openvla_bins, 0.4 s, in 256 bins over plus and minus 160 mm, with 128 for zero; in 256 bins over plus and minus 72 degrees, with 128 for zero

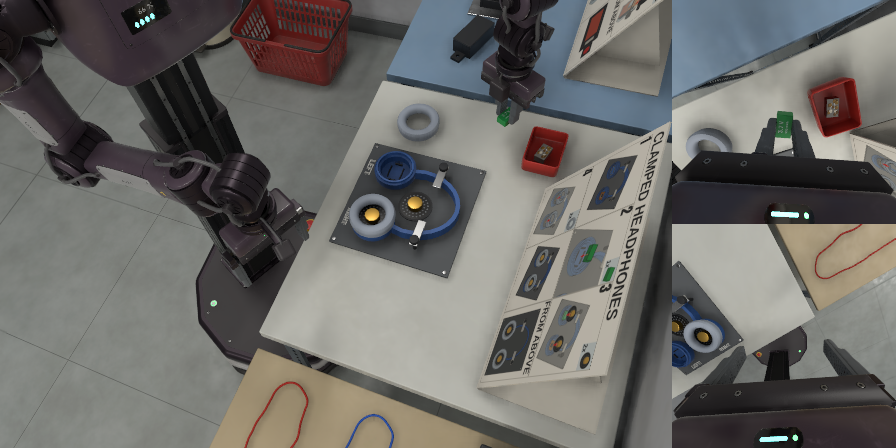R -100 51 1029, 13 50 85, -75 61 -24, 110. L 337 -217 1243, 14 50 85, 64 61 -47, 21. Base. Camera 1070, -14 -50 -85

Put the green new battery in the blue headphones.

128 128 128 128 128 128 255 76 146 123 138 167 194 35 128 128 128
